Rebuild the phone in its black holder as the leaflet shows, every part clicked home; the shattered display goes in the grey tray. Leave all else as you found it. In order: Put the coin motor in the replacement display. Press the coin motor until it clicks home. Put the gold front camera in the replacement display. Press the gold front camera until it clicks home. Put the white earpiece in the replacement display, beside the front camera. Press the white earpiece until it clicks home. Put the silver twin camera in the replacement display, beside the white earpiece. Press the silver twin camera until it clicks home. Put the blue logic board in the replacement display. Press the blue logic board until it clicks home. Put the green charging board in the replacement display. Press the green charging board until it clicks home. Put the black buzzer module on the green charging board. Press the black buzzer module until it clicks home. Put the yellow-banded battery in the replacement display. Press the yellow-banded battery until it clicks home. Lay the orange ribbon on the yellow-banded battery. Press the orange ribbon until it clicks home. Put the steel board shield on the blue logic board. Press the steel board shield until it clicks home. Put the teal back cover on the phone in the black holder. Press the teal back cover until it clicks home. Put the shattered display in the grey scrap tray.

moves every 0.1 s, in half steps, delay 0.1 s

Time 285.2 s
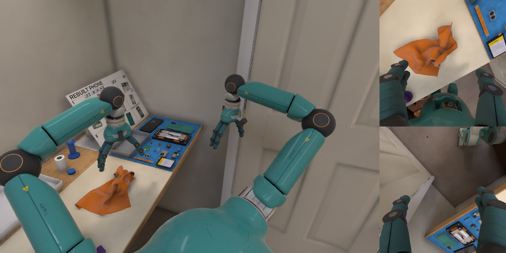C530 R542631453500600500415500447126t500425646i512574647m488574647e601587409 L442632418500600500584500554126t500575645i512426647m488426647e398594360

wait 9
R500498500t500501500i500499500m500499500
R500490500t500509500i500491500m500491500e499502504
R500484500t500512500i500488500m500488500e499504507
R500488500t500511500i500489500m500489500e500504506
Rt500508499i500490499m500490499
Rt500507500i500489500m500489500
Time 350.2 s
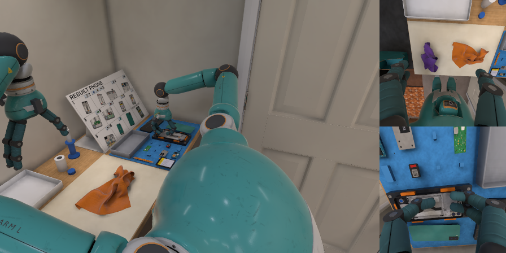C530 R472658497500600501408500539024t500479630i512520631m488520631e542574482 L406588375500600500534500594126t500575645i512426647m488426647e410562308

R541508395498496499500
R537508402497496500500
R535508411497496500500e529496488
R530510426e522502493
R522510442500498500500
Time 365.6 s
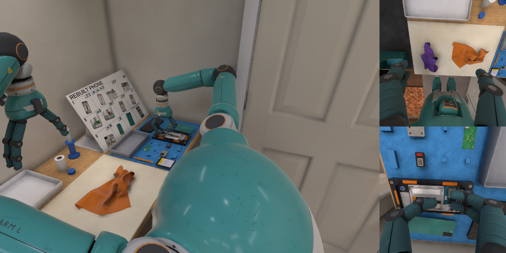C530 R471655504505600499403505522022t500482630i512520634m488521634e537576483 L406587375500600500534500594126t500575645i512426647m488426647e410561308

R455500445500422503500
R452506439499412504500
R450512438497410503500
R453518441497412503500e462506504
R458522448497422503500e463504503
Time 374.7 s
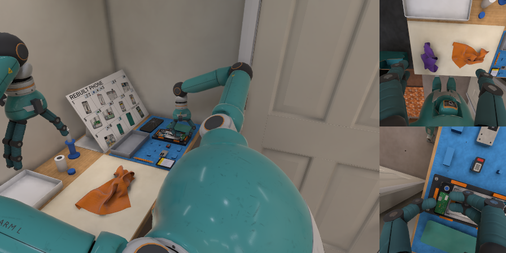C530 R494659500503598479401506513021t500480630i512518631m488518631e552571478 L406588375500600500535500594126t500575645i512426647m488426647e410562308

R503500500494532500500
R500500500497516500500
hold
hold
hold
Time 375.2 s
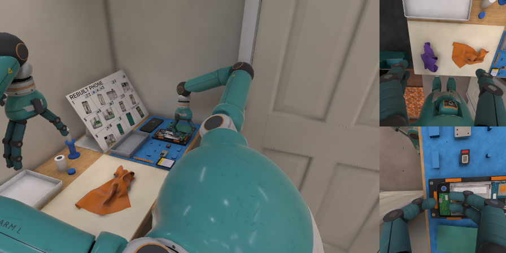C530 R494659500498597475406507533021t500480630i512518631m488518631e553571478 L406588375500600500534500594126t500575645i512426647m488426647e410562308

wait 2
R511504496500502500500
R522508493e521500492
R521510494500502500500
R507512498
R501516498
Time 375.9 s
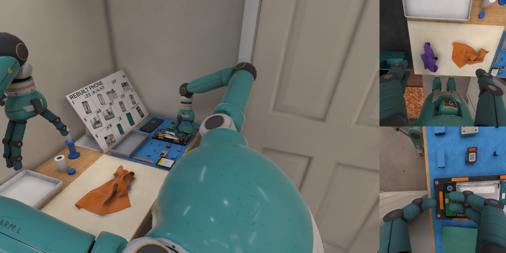C530 R498661499498597475406507534021t500480630i512518631m488518630e555571477 L406588375500600500535500594126t500575645i512426647m488426647e410562308

R501518498
R504520498
R506520500m500503504
Rm500504506
R507518498m500505508
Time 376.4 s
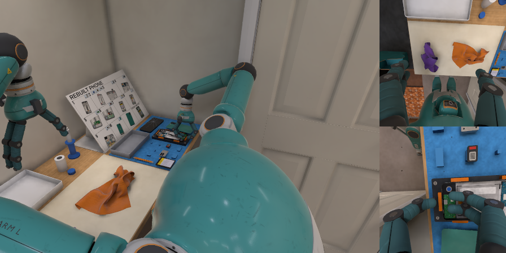C530 R497662499497597476406505534020t500480630i512518631m488515626e555571477 L406588375500600500534500594126t500575645i512426647m488426647e410562308

Rm500506508
Rm500507509
Rm500508510
Rm500509511
R507516498m500510511
R507506498m500511511
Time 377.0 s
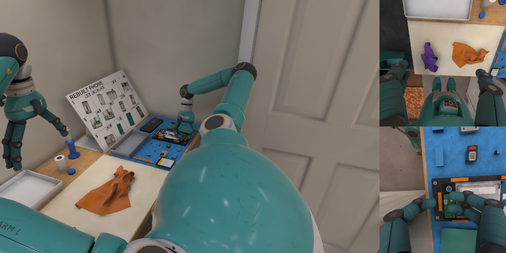C530 R497661499496597477406505534020t500480630i512518631m488515628e555571476 L406588375500600501534500594126t500575645i512426647m488426647e410562308

R506496500m500511510
R503488500m500511509
R498484499498500499500m500510506
R482486490504500498500
R467490477510500498500m500500498
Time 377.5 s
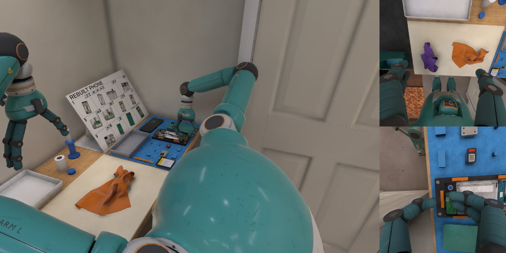C530 R497658499498597477406506534025t500480630i512518631m488526638e556570476 L406588375500600500535500594126t500575645i512426647m488426647e410562308

R448498462518500497500m500494494
R433506455523498498500m500492494
R432512454523498498500m500494495
R438514459521500500500
R454514468516500500500
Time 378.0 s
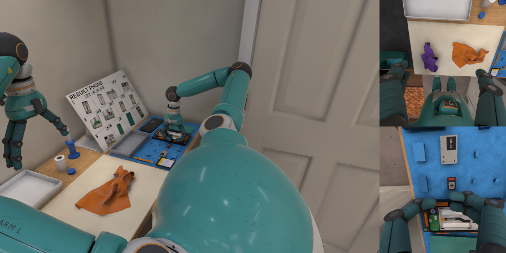C530 R482659489500600494406502534022t500480630i512518631m488519631e551571478 L406588375500600500534500594126t500575645i512426647m488426647e410562308

R473512479508500499500
R487508491
R496504499503500500500
hold
hold
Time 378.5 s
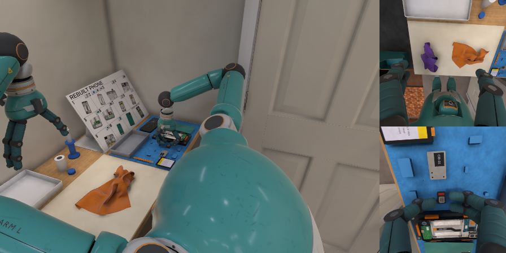C530 R476661485500600501406500534021t500480630i512518631m488519631e545573481 L406588375500600500535500594126t500575645i512426647m488426647e410562308

hold
hold
hold
R503502500
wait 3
R500506500t500501498i500498499m500498499
R500510500t500508495i500492497m500492497
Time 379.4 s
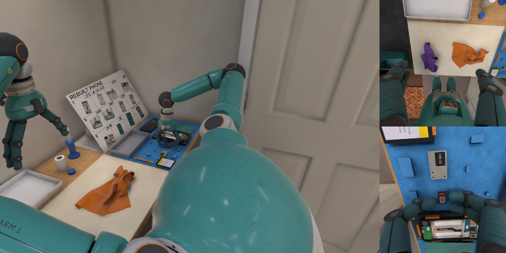C530 R477661485500600501406500534021t500480630i512518631m488519631e545573481 L406588375500600500534500594126t500575645i512426647m488426647e410562308

R500510500498500499500t500502498i500497499m500497499
R500508500t500510495i500492496m500492496
R500506500t500498503i500503502m500502502
Ri500503502m500503502
hold
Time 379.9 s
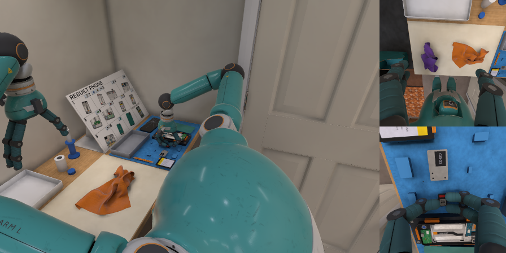C530 R477664485500600500406500534007t500488626i512512628m488512628e544573481 L406588375500600500534500594126t500575645i512426647m488426647e410562308

hold
Rt500504500i500497500m500497500
Rt500506500i500495500m500495500
hold
Rt500499500i500499500m500500501
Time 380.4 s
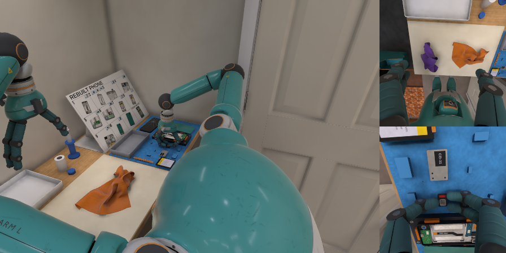C530 R477664485500600500406500534011t500486630i512514631m488514631e544573481 L406588375500600500534500594126t500575645i512426647m488426647e410562308

Rt500501498i500499499m500499499
hold
Rt500502499i500498499m500498499
hold
hold
